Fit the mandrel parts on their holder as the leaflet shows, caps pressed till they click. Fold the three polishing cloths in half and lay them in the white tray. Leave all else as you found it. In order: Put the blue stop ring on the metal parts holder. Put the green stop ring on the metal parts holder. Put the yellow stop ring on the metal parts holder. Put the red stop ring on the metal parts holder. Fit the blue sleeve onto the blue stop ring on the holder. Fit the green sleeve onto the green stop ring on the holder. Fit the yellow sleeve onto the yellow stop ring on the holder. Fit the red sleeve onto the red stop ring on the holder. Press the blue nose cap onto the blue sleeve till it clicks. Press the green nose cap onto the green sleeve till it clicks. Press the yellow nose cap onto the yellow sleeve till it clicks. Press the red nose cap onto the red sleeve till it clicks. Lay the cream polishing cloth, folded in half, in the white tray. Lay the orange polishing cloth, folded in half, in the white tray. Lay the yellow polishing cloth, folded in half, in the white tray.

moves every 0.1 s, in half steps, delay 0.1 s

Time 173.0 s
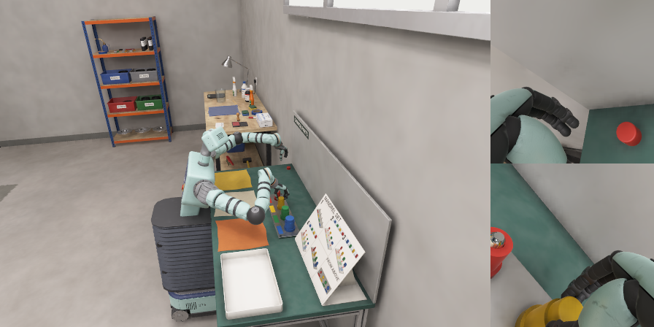C527 R541761653500600500597500523025t514520604i516555605m504558604e502736576 L556758781500600500441500420048t513491605i517430605m504430605e472720791

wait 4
R497496497t500528490
hold
hold
hold
Rt499517495i501489497m500494498 L501500498500498500500
Rt500503500i500498500m500499500 L505504497500494500500
Rt500499500i500501500m500501500 L509506497501492498500
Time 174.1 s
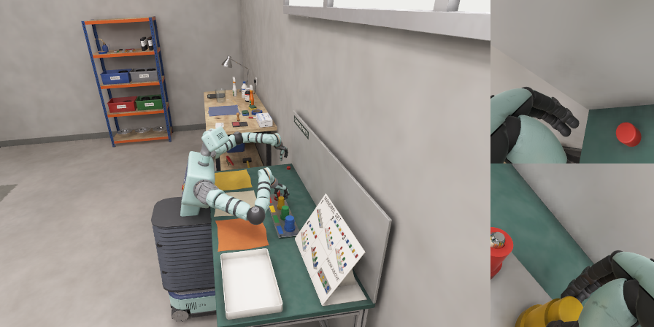C527 R541761653500600500597500523025t513520604i517555605m504559605e502735576 L556758781500600500441500419048t513491605i517430605m504430605e472720791

R499494497t500499500i499501500m500501500 L511510497501490498500
R499484497t500499500i499501500m500502500 L515514499500486500500
R497468495t500498500i499502500m500502500 L518516497500484500500
R497454489t500493499i500508499m500507500 L520516496501484498500
R494450479t499488499i501514499m500512500 L518518497501486498500
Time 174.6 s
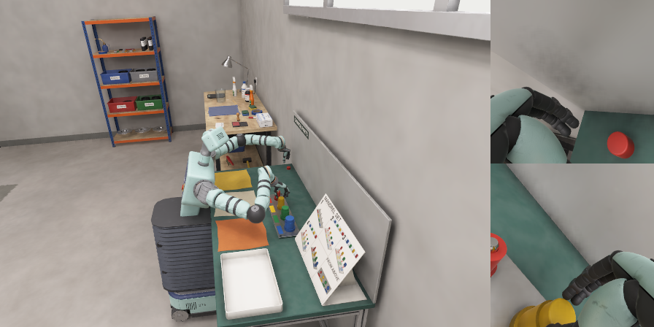C527 R541757652500600500597500523032t514517605i516559606m504562605e502733576 L561762780500600500452500412048t513491605i517430605m504430605e478722787

R489462456500504500500t499491500i501512500m500510500 L515520499500486500500
R486478434499506502500i501507500m500505500 L513520498500486500500
R485484424499506502500 L509522497501490498500
R484488421500508500500i501500500 L505524497
R483490423500508500500e442490445 L501526498
